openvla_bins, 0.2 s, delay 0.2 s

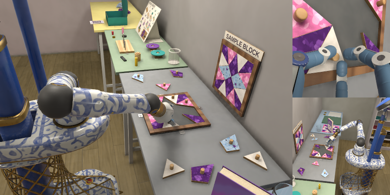R 106 92 1031, 36 28 89, 93 -18 -32, 16, tips 0 -17 147, 10 6 143, -15 10 147. Base. Camera 685, 2 -84 -55

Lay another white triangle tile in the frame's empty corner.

124 134 101 129 143 137 46 128 128 128 129 129 129 128 128 128 128 128 128
